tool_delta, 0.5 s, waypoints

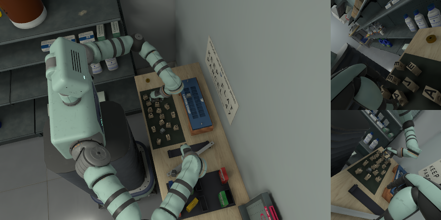R 36 1143 355, 0 100 0, -16 0 99, 60, tips 13 -11 103, 13 88 104, 5 36 63. L -100 1268 704, 0 100 0, 100 0 0, 17, tips 13 -19 104, 13 -60 106, 6 -37 62. Base. Camera 1321, -4 89 45, 100 4 0

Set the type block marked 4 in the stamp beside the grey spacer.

R500500500500500500501t500500500i501501500m500500500 L499499523500500502501t500501500i500500500m500500500 B500500500
